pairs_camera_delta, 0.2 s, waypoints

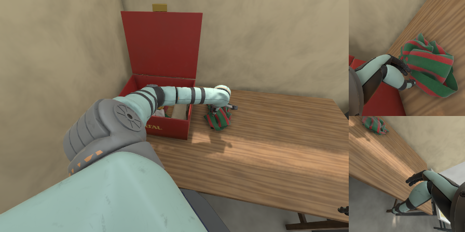R 462 298 374, 3 65 76, 43 -69 57, 71, tips 12 -3 105, 17 81 106, 3 81 105. L 216 -18 787, -4 74 68, -16 66 -73, 22, tips 13 -24 104, 18 -58 105, 3 -58 105. Base. Head 54 49. Camera 1475, -3 -64 -76

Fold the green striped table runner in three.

R: position x=+0 y=+0 z=+0 thumb thumb_x=+0 thumb_y=+0 thumb_z=+0 middle middle_x=+0 middle_y=+0 middle_z=+1 | L: position x=+5 y=-1 z=-1 rotation rx=-2.3 ry=+4.1 rz=+5.8 grip=+5 thumb thumb_x=-1 thumb_y=+4 thumb_z=+0 index index_x=+0 index_y=-1 index_z=+1 middle middle_x=+0 middle_y=-1 middle_z=+1 | base forward=+0 left=+0 turn_left=+0.0 | head pan=-0.2 tilt=+0.0
